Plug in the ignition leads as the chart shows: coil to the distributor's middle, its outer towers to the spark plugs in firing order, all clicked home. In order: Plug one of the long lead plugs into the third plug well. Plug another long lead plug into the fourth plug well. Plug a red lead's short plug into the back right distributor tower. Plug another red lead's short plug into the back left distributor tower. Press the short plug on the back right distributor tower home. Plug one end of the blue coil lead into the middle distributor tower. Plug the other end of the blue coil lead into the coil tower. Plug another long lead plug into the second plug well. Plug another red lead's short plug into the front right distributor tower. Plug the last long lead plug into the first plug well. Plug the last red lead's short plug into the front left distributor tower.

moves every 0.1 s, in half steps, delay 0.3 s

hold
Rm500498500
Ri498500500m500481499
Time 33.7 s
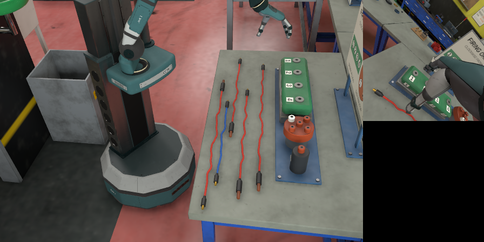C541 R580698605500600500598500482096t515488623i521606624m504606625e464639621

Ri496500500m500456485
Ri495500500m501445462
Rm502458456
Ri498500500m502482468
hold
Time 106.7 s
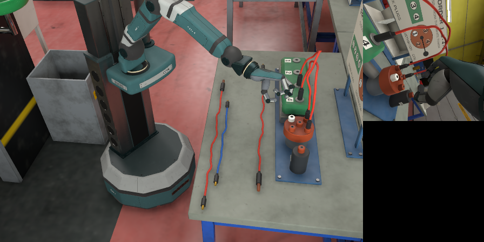C541 R569707505526574438585452479014t518527606i517568607m506544574e466648594

R488498489529516482500
R490500487529516482500
R491502488529516482500
R494502488527516480500
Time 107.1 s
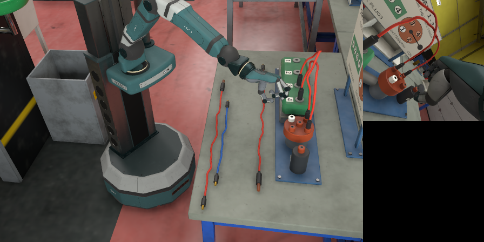C541 R565707503531582452575448459014t518527606i517568607m506544574e464647593

R498506486527516480500
R502506484527516480500
R505508486527516480500
R508508486528516479500
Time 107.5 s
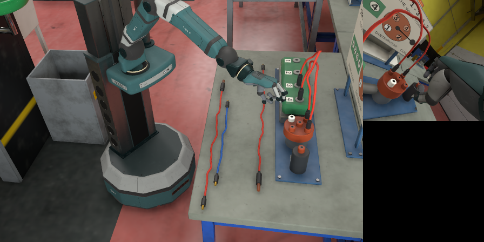C541 R564707501538586466561449440014t518527606i517568607m506544574e464648592

R512510484528518479500
R516514482527516480500
R519516482527516480500
R523516482527516480500
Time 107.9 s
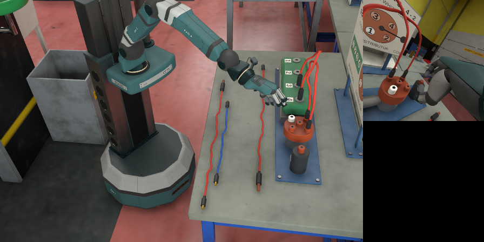C541 R566709499547586478546455423014t518527606i517568607m506544574e465650589

R523516482527516480500t500499500
R526516482527518480500
R526516482527518478500
R526518482526518479500
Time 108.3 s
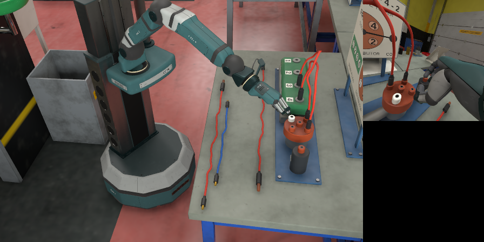C541 R571712496557581489530467410014t518527606i517568607m506544574e469655585

R523518482527518480500
R523518482526518482500
R522516484523516482500
R518514489519514484500
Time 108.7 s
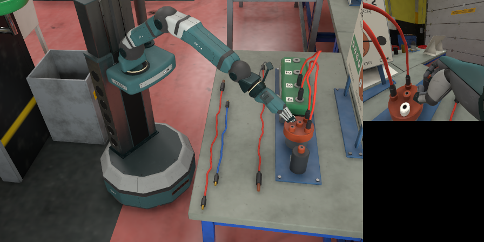C541 R577715492568574497514483402015t518526606i517568607m506544574e473661581

R512508491514510488500
R506504495
hold
R498500499500500500500
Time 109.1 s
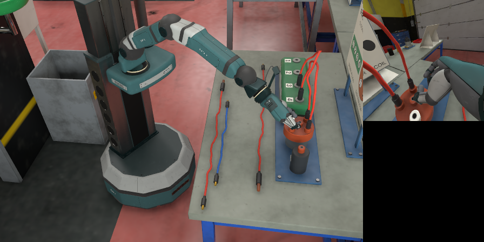C541 R582718490576565501502498400015t518526606i517568607m506544574e477668578

hold
R500502500
R512506501
R520510503500498500500
R526514502
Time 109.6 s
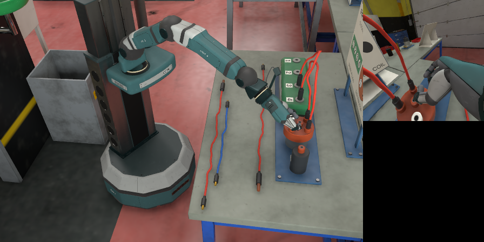C541 R582718489577564501501500400015t518526606i517568607m506544574e477669578

R526512502500498500500
R524512501500498500500
R523510502500498500500
R522508501500498500500
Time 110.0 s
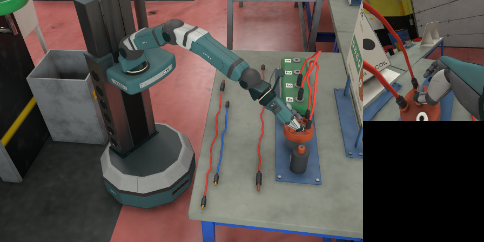C541 R587721490577564502502500400015t518526606i517568607m506544574e480674577

R517506500
R510504500
hold
R500500500
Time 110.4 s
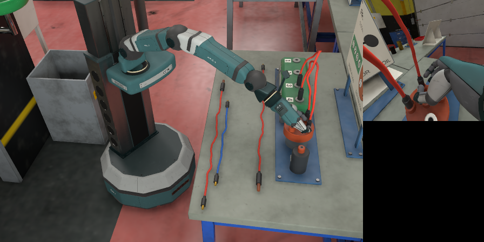C541 R591723490576564503504500400015t518526606i517568607m506544574e483678576

Rt500505500i500495500
hold
Ri501495500
Rt500502500i501495500
Ri501495500
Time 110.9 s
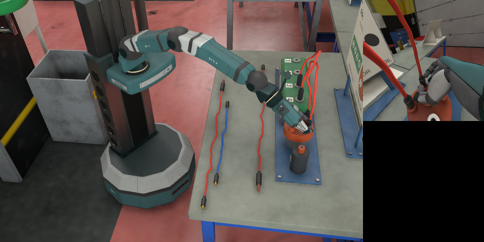C541 R592723490577564503504500400014t518526606i517567607m506544574e483680576

Rt500502500i500495500
Rt500503500i500495500
Rt500504500i500501500
Rt501503498i501496497m500500499
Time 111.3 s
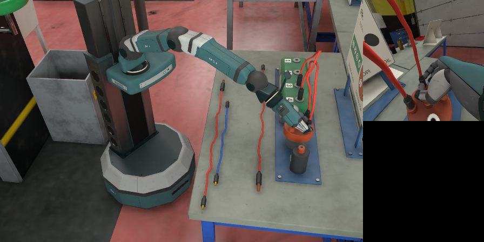C541 R592723490577564503504500400006t518531606i518561608m506544574e483680576

Rt501511494i502488493m500500497
Rt502518489i504481488
Rt503520487i505479486m500500497
Rt503522487i505478486m500500497
Rt502520488i504480487m500500497
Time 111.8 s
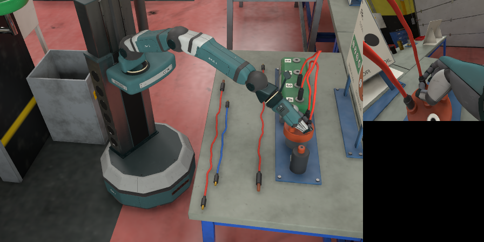C541 R592723490577564503504500400004t518533606i518559608m506544573e483680576

Rt502517491i504483490m500500497
Rt501515491i503485490m500500497
Rt501513493i502487492m500500497
Rt502516491i504484490m500500497
R500508500t502518489i504482488m500500497
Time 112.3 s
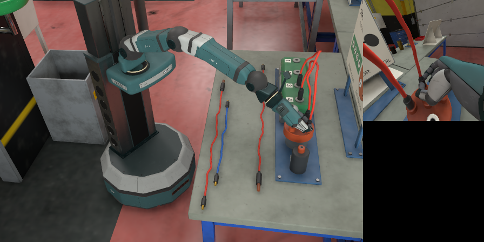C541 R592723490577564503504500400004t517533607i518559609m506544567e483680576

R500516500t503520487i505480486
R500522500t503522486i505479485m500501498
R500528500
R502526501
hold
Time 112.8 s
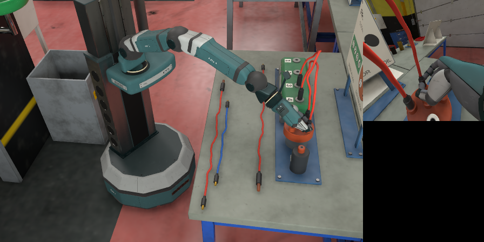C541 R592724490577564503504500400004t519533607i518559608m506544564e483680575

hold
R503516500
R502508501
R500502500
R500496500
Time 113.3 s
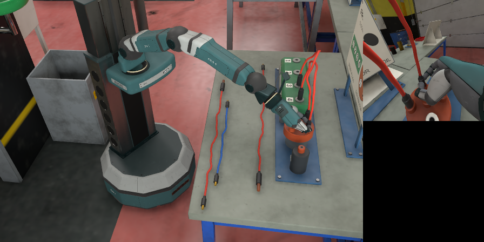C541 R591724490577563503504500400004t520533607i518559608m506545563e483680575

R500494500
hold
hold
Rt500512493i502488493
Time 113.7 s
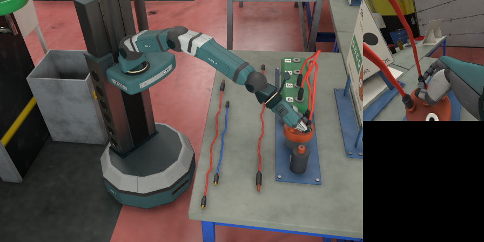C541 R591724490577564503504500400004t519533607i518559608m506545563e483679576

Rt501500500i500499500
Rt500498500i500502500
Rt501495500i500504500
Rt499492501i499509499m500499503
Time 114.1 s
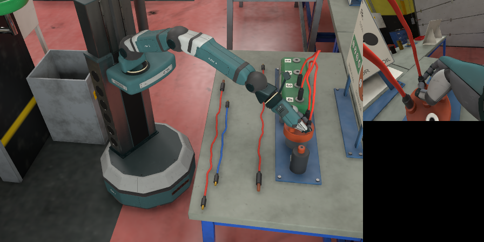C541 R592724490577564503504501400004t519533607i518559609m506545563e483679576

Rt499494500i499508499m500499507
Rt498498499i499505499m500498507
Rt499501499i500501500m500499507
R488496499m500500505
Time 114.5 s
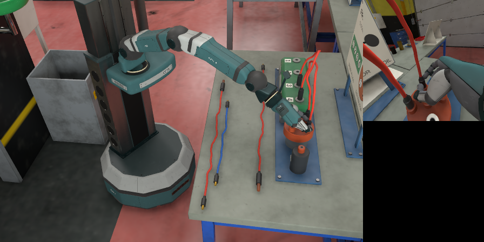C541 R592723490577564503504500400013t519527608i518565608m506544564e483679576

R468488499500502500500
R453478500500504500500
R452476501500504500500m500500501
R466484499
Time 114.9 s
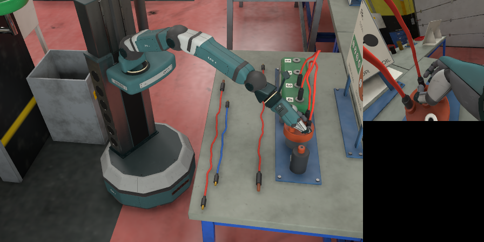C541 R590723490577564503503500400014t517526607i517568608m506543573e483678576

R483494500
hold
R500500500500500500500
hold
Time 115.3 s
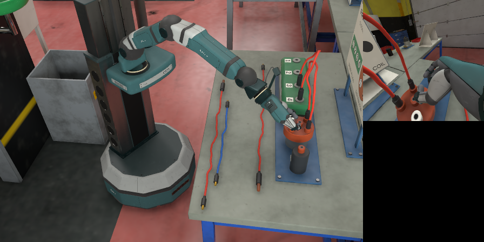C541 R581719490577564500501500400014t517527607i517568608m506543574e477669578

R495500496498498503500
R486502495494496508500
R475504494488492513500
R464506491482488521500
R461508488479486524500
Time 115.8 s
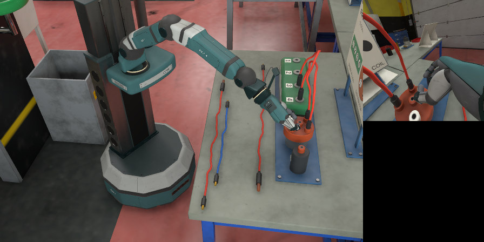C541 R581719489576566500502499400014t517527607i517568608m506543574e477668578

R460508487478484526500
R457508488478484526500
R457508488478484526500
R457508488478484526500
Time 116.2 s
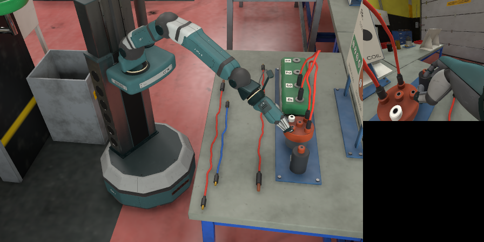C541 R573721487565576497511486402014t517527607i517568608m506543574e474665578

R457510488480484527500
R457510488480484527500t500499500
R458510489480484527500
R458510489480484527500
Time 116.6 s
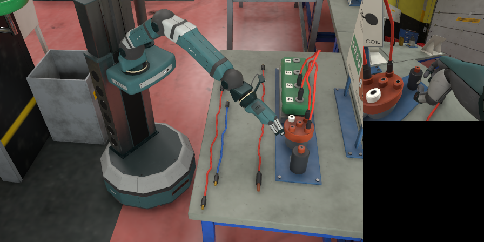C541 R563723484550586491527474407014t517527607i517568608m506543574e470662578

R457510488480484527500
R457510488480484527500i500501500
R458510489482484527500
R458510489481484528500
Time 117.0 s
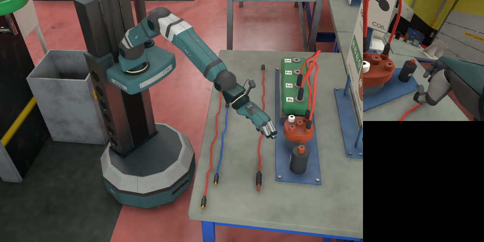C541 R554725481534592482543468416014t517526607i517568608m506543574e467660578

R457510490481482528500
R457512490481482528500
R457512488482484527500
R455512486482484527500
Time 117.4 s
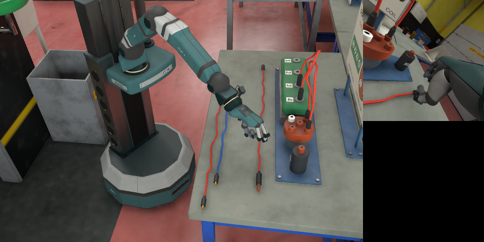C541 R544728479519594472560467427015t517526607i517568608m506543574e464658578

R457512488481482528500
R456512489483482530500t500499500
R456512489484484528500
R456512489484484528500
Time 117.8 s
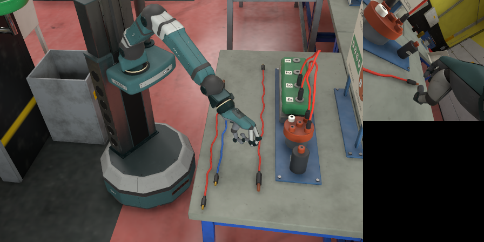C541 R534730476502591459576472442015t517526607i517569608m506543574e461656578

R456514489484482528500
R455514486483482530500i500501500
R455514486484482528500
R455516486484484528500
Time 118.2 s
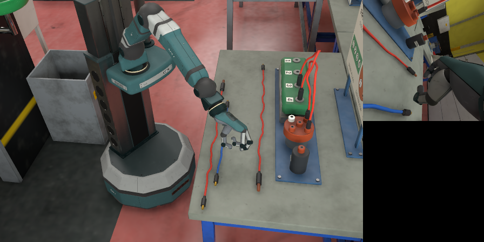C541 R525733473492586449586481453016t517525607i517569608m506543574e459655578

R453518482486484529500
R460524477488488523500
R472530474493496512500
R484526478
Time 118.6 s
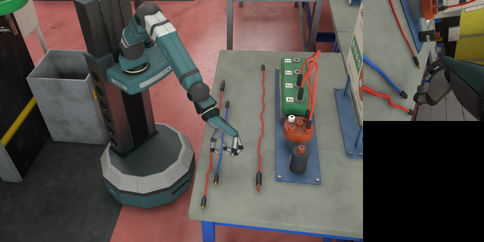C541 R516736470482576438594495466016t517525607i517569608m506543574e457654577

R492512487
hold
hold
hold
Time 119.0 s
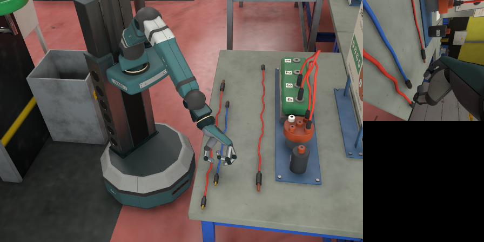C541 R511740465478572434595501470016t517525607i517569608m506543574e456657574

R498522493
R497544488
R494556481502502501500
R493548480
